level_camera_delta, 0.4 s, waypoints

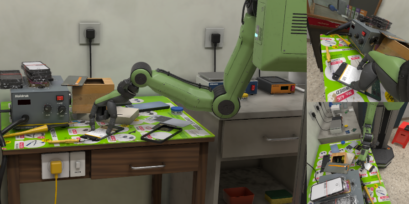R -152 507 1588, -14 97 -21, -86 -1 51, 28, tips 17 18 125, 16 78 126, 6 44 63, -10 42 56. Camera 527, 1 25 97, 100 -3 0

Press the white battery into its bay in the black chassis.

R505523506500500497485t499514498i500485498m500500501r500500500
